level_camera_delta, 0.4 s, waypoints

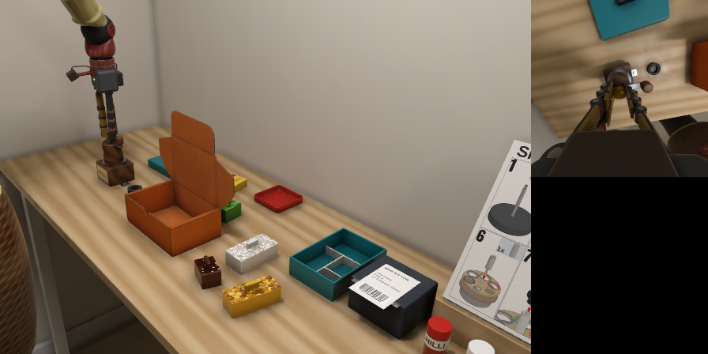R -428 473 1293, 0 100 0, 51 0 -86, 25. Base. Camera 625, 1 43 90, 100 -2 0

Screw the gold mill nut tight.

R500501500500606500475 B500500500
